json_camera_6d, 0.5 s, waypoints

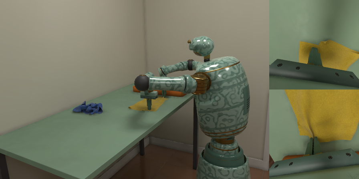R 239 54 1942, 5 97 25, -92 -5 38, 2. L 103 129 1669, 5 97 24, -89 -7 46, 0. Base. Camera 548, -5 -97 -24
{"right": {"position": [0.239, 0.054, 1.942], "rotation": [-0.383, 0.251, -0.889, -0.922, -0.051, 0.383], "gripper": 0.002}, "left": {"position": [0.103, 0.129, 1.669], "rotation": [-0.458, 0.236, -0.857, -0.888, -0.069, 0.455], "gripper": 0.000}, "base": [0.000, 0.000, 0.000]}

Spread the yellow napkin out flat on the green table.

{"right": {"position": [0.239, 0.056, 1.943], "rotation": [-0.383, 0.253, -0.889, -0.922, -0.048, 0.384], "gripper": 0.000}, "left": {"position": [0.109, 0.117, 1.663], "rotation": [-0.458, 0.230, -0.859, -0.887, -0.062, 0.457], "gripper": 0.056}, "base": [0.000, 0.000, 0.000]}
